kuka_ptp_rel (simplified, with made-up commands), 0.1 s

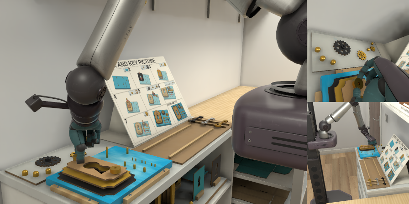R joints -6 54 23 106 86 -49 -38, 530 114 47, 1 1 -100, 75 -66 0, 9, tips 16 29 107, 18 61 108, 6 45 62, -10 43 56, -22 42 51. Torso joints 791. Base. Camera 8 582 346, 53 -82 -22, -84 -55 0

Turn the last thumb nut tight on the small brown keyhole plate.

PTP_REL {A1 -0.26, A2 2.29, A3 0.66, A4 -5.77, A5 7.86, A6 -5.91, A7 4.23}
GRIP(0.0)
